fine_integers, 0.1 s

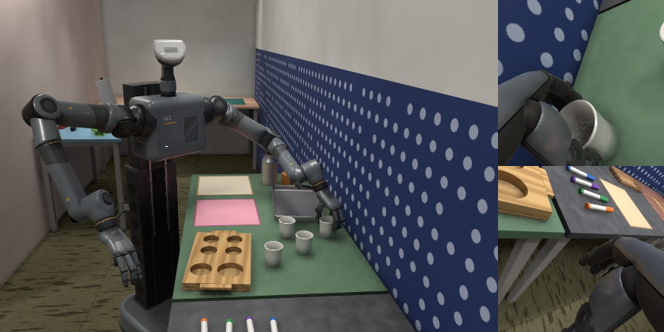R 417 -440 57, 0 0 -100, 100 0 0, 96, tips 17 -13 122, 29 106 123, 6 107 125, -18 107 121. L 672 280 52, -1 0 -100, -100 2 1, 54, tips 17 -11 123, 27 -82 125, 6 -80 124, -13 -40 66. Base. Camera 1403 -943 736, -65 69 -31, 72 69 2
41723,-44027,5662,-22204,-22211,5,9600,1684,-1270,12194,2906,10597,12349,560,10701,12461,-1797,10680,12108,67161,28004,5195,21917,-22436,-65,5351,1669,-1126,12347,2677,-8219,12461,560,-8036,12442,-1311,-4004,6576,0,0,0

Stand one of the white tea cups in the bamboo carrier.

41724,-44029,5661,-22205,-22212,5,9600,1682,-1267,12195,2905,10593,12350,560,10697,12462,-1797,10676,12109,67174,27999,5980,21918,-22438,-59,3769,1777,-2946,12136,2578,-7439,12403,560,-7230,12258,-1311,-4004,6276,-21,0,-3
